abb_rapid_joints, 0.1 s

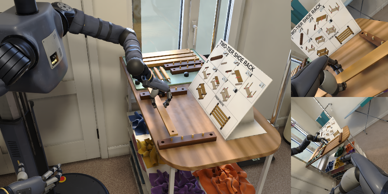R joints -46 21 51 106 119 -99 -9, 165 -348 105, -20 95 -24, 98 17 -14, 96, tips 15 -12 123, 21 106 124, 4 106 125, -13 107 122, -28 104 102. L joints 61 30 -82 109 27 -96 95, 521 98 71, 1 0 -100, -94 -35 -1, 28, tips 15 -22 124, 24 -64 126, 7 -65 125, -10 -43 56, -22 -41 51. Torso joints 767. Base. Camera 587 -968 806, -10 83 -55, 99 12 -1
T_ROB_R: MoveAbsJ [-46.1,21.0,51.0,106.3,118.8,-98.6,-8.6], vmax, fine, tool0;
T_ROB_R: g_MoveTo 96.0;
T_ROB_R: Set_thumb [14.9,-12.0,123.1];
T_ROB_R: Set_index [21.1,105.6,124.2];
T_ROB_R: Set_middle [3.9,106.3,125.3];
T_ROB_R: Set_ring [-12.5,106.7,121.6];
T_ROB_R: Set_little [-28.2,104.4,102.2];
T_ROB_L: MoveAbsJ [60.9,30.1,-82.0,109.4,26.6,-95.8,95.3], vmax, fine, tool0;
T_ROB_L: g_MoveTo 28.1;
T_ROB_L: Set_thumb [15.1,-21.5,124.4];
T_ROB_L: Set_index [23.7,-64.5,125.6];
T_ROB_L: Set_middle [6.6,-64.7,125.4];
T_ROB_L: Set_ring [-10.1,-42.5,56.1];
T_ROB_L: Set_little [-21.8,-41.2,50.8];
Set_torso [766.9];
Set_base [0.0,0.0,0.0];

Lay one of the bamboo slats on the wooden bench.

T_ROB_L: MoveAbsJ [59.8,29.3,-82.4,108.1,25.4,-94.4,94.5], vmax, fine, tool0;
T_ROB_L: g_MoveTo 13.4;
T_ROB_L: Set_thumb [15.9,-29.9,123.1];
T_ROB_L: Set_index [22.8,-60.0,123.9];
T_ROB_L: Set_middle [6.3,-61.9,123.7];
T_ROB_L: Set_ring [-10.5,-42.0,56.7];
T_ROB_L: Set_little [-21.4,-41.2,50.8];
Set_base [-0.3,0.0,0.0];
